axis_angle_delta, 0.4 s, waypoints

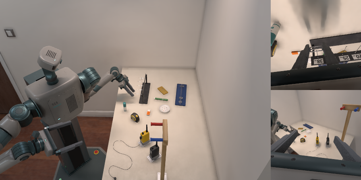R 389 -90 1274, 10 96 -27, 97 -16 -20, 128. L 51 611 875, 42 33 -85, -62 78 0, 43. Base. Camera 1192 -345 2249, -56 49 -67, 68 73 -4

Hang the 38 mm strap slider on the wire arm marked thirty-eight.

right position: 0.0 0.0 0.0; rotation: -0.93 0.35 0.03 0.1
left position: 0.9 0.6 -0.5; gripper: 3.7
base: 0.0 0.0 0.0
